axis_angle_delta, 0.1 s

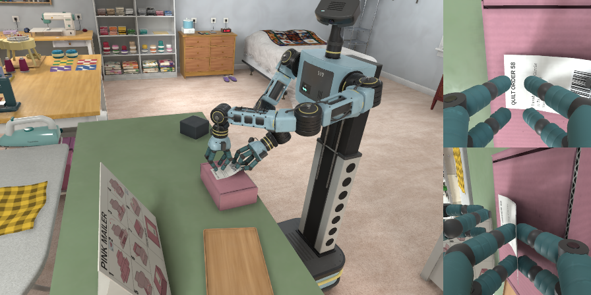R 495 66 963, 85 -3 -52, -52 2 -85, 0, tips 19 -7 131, 19 5 131, -19 6 130, -19 -6 131. L 581 62 977, 3 0 -100, -100 4 -3, 12, tips 19 14 131, 19 -14 131, -19 -14 131, -19 14 131. Base. Camera 1009 1032 1655, -36 -79 -49, -92 39 4

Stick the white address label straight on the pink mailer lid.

right position: 0.0 0.0 -0.3; rotation: 0.05 1.00 0.00 5.4; thumb: 0.0 0.8 -0.4; index: 0.0 -1.2 -0.6; middle: 0.0 -0.9 -0.4; ring: 0.0 1.4 -0.7
left position: 0.1 0.0 -1.5; rotation: -0.28 -0.88 -0.39 0.1; gripper: 1.2; thumb: 0.0 0.0 0.0; index: 0.0 0.0 -0.1; middle: 0.0 0.0 -0.1; ring: 0.0 0.0 0.0
base: 0.0 0.0 0.0
